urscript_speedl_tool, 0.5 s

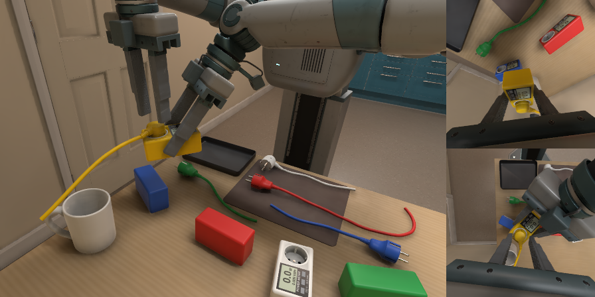R -119 197 478, 7 100 2, 79 -4 -61, 45. L -96 262 487, -53 83 -18, 33 0 -94, 60. Camera 434, 3 49 87, 100 -5 0

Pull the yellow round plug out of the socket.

speedl(in_tool([0.000, -0.001, 0.053, -0.01, 0.00, 0.00]), a=5) # right
rq_move(165) # right
speedl(in_tool([0.000, 0.000, 0.000, 0.00, 0.00, 0.00]), a=5) # left
rq_move(156) # left
